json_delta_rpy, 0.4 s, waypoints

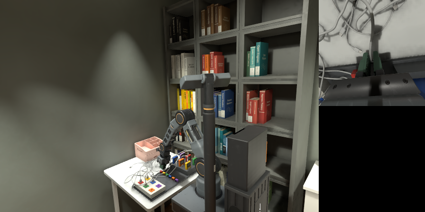R 496 -32 34, 26 0 -97, 0 -100 0, 11. Base. Camera -495 832 762, 74 -65 -18, -67 -74 -6

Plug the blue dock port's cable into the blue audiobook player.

{"arm": {"position": {"x": -11.3, "y": -0.6, "z": -2.8}, "rotation": {"roll": 0.0, "pitch": 12.2, "yaw": 0.0}, "grip": 0.10}, "base": {"forward": -0.1, "left": 0.0, "turn_left": 0.0}}
